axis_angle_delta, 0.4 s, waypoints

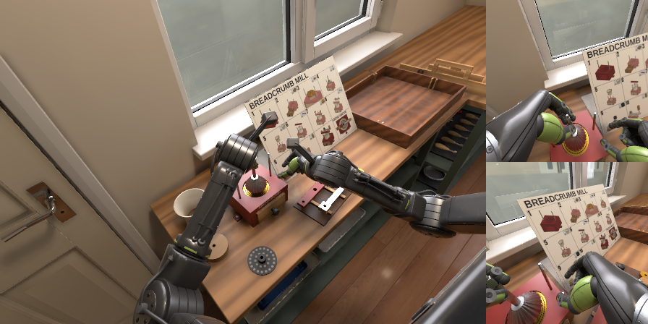R 544 -98 113, 53 40 -75, 59 -81 -1, 18, tips 15 24 124, 15 70 125, 6 43 74, -10 40 66, -21 39 60. L 567 -6 182, 5 -43 -90, -99 -10 -1, 5, tips 15 -35 125, 25 -54 126, 6 -56 125, -10 -43 56, -22 -42 51. Base. Camera 109 237 682, 66 -31 -69, -54 -83 -13

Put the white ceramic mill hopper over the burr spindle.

right position: 0.0 0.0 0.0; rotation: 0.39 -0.90 0.19 0.8; gripper: 1.9; thumb: 0.0 -0.1 0.0; index: 0.0 -0.1 0.0; middle: 0.0 0.0 0.0; ring: 0.0 0.0 0.0; little: 0.1 0.0 -0.1
left position: 0.2 3.0 2.7; gripper: 2.4; thumb: 0.0 0.8 -0.1; index: -0.1 -1.3 -0.1; middle: 0.0 -1.1 0.0; ring: 0.0 0.2 0.6; little: 0.1 0.3 0.4
base: 0.0 0.0 0.0
